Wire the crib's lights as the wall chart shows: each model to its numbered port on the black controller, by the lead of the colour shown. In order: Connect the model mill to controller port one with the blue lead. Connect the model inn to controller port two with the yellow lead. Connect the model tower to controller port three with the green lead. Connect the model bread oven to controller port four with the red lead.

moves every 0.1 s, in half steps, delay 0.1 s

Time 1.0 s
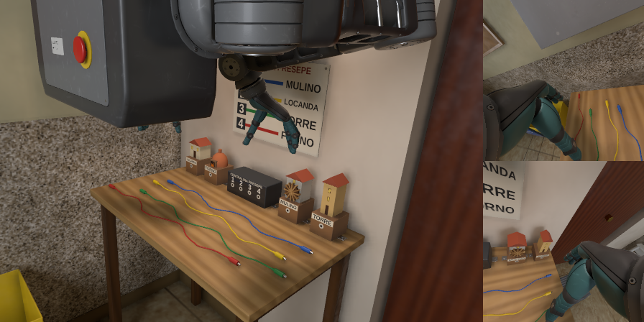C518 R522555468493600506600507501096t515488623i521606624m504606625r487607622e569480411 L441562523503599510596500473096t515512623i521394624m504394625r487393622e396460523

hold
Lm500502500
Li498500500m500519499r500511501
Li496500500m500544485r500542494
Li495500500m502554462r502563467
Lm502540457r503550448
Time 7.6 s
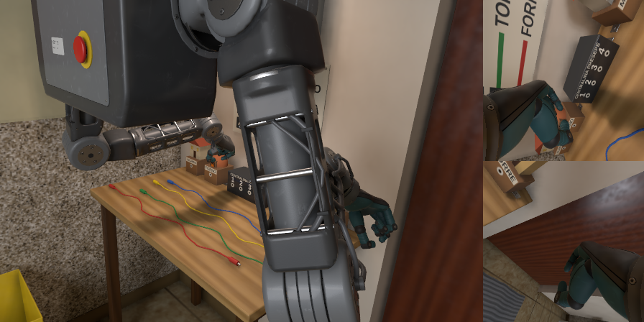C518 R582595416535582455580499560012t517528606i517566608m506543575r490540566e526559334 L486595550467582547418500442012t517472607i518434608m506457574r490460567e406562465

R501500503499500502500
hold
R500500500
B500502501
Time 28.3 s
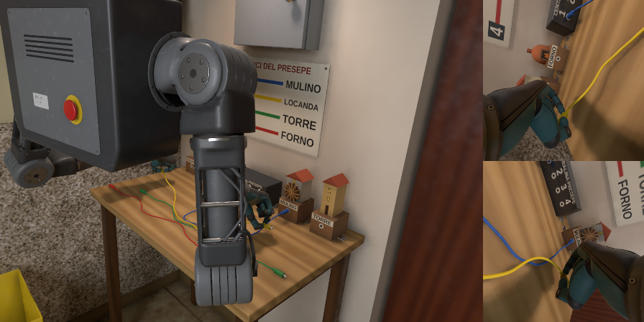C518 R525620478549583474547500588002t518534607i518557608m506545562r490543555e500589379 L432619577473581552410498456002t518466606i519443608m506455562r490457556e360581479

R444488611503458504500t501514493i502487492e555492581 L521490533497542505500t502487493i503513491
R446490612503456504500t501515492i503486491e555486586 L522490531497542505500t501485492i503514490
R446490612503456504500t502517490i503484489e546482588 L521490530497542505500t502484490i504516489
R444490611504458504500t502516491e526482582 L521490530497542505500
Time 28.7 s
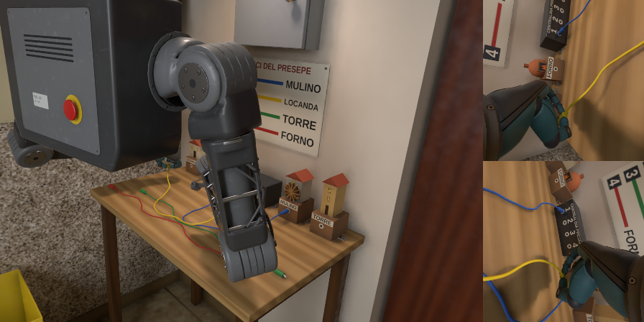C518 R512618503553584492516499599001t517535606i521557608m506545562r490543555e511587397 L437617584486581557401493487002t518466607i518443608m506455562r490457556e353572494

R450490605504456504500 L518490531497544505500
R457492595504456504500 L519492530496544504500
R472498573504454504500 L517498524496544504500
R485502553504452504500 L514504521497546505500
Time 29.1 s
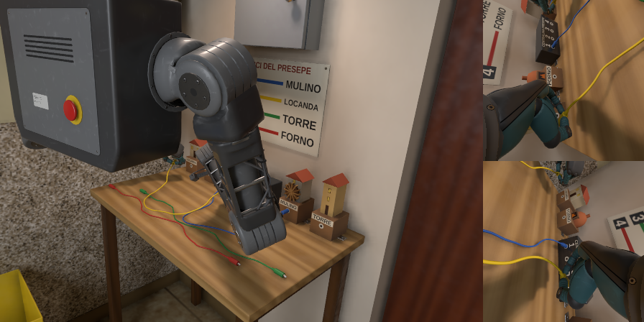C518 R501616527551585511484497599002t517534607i519557608m506545562r490543555e515583414 L442615590501581558403488519002t519466607i518443608m506455562r490457556e354564508

R496508538503452504500 L514506516497546505500
R500508531502452505500 L514508516497546505500
R504510529502454505500 L513508518497546505500
R504514527504458504500e538474514 L513512518499542506500
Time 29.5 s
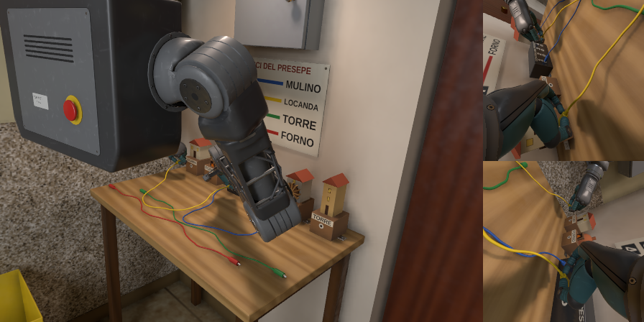C518 R498617537542586530450494587002t517534607i519557608m506545562r490543555e525578418 L445616594517582554415484551002t519466607i518443608m506455562r490457556e361561516

R507522521503470504500 L511520514500530504500t500485492i503514491
R506530514501480503500 L509528509498520504500t499490495i502510494
R504526509501490503500t503514492i503486490 L504528504t499493496i502507495
R504520504t502510494i502490493 L504520504
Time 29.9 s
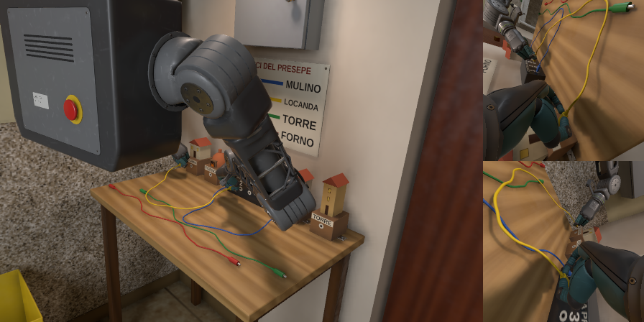C518 R499621542532586540431492572002t517534607i519557608m506545562r490543555e531573422 L448620597527583548431482570002t518466607i518443608m506455562r490457556e371560521

Rt502507496i502492495
L500504500
hold
R500500500
